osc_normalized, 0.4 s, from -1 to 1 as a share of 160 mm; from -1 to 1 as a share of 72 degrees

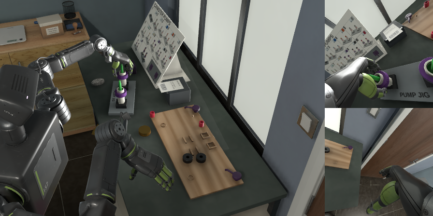R 426 -2 281, 0 0 -100, 100 0 0, 96, tips 15 -12 123, 21 106 124, 4 106 125, -13 107 122, -28 104 102. L 149 762 104, -4 4 -100, -86 -51 1, 53, tips 15 -13 125, 22 -81 125, 4 -81 126, -12 -75 122, -27 -77 109. Base. Camera 565 -705 1183, -11 75 -65, 99 15 0

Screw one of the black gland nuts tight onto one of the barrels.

[0.000, 0.000, 0.000, 0.000, 0.000, 0.000, -1.00, 0.000, 0.000, 0.000, 0.000, 0.000, 0.000, 0.000, 0.000, 0.000, 0.000, 0.000, 0.000, 0.000, 0.000, 0.000, -0.003, 0.002, 0.004, 0.000, 0.000, 0.000, -0.30, 0.000, 0.014, 0.000, 0.000, -0.014, 0.000, -0.001, -0.014, 0.000, 0.000, -0.051, 0.000, 0.000, -0.045, 0.000, 0.000, 0.000, 0.000]
